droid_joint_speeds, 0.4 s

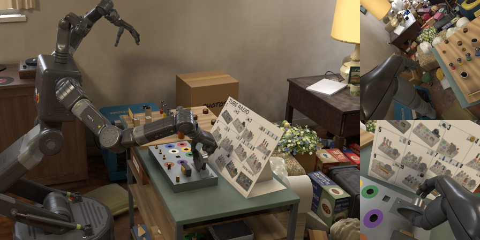R joints 52 61 3 59 72 -87 -18, 528 -598 125, 0 29 -96, 100 -2 -1, 48, tips 15 15 125, 24 78 126, 7 78 126, -10 42 57, -22 42 52. L joints 139 49 -77 111 95 -103 62, 434 191 404, 0 0 -100, -100 0 0, 96, tips 15 12 123, 21 -106 124, 4 -106 125, -13 -107 122, -28 -104 102. Torso joints 161. Base. Camera -180 -2182 1006, 33 86 -39, 93 -36 1

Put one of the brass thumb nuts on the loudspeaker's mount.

[0.17, 0.03, -0.07, -0.02, -0.02, -0.10, 0.04, 0.41, 0.000, 0.003, 0.000, 0.000, 0.000, 0.000, 0.000, 0.000, 0.000, 0.000, -0.001, 0.011, 0.000, -0.007, 0.013, 0.00, 0.00, 0.00, 0.00, 0.00, 0.00, 0.00, 0.00, 0.000, 0.000, 0.000, 0.000, 0.000, 0.000, 0.000, 0.000, 0.000, 0.000, 0.000, 0.000, 0.000, 0.000, 0.000, 0.000, 0.000, 0.000, 0.000]
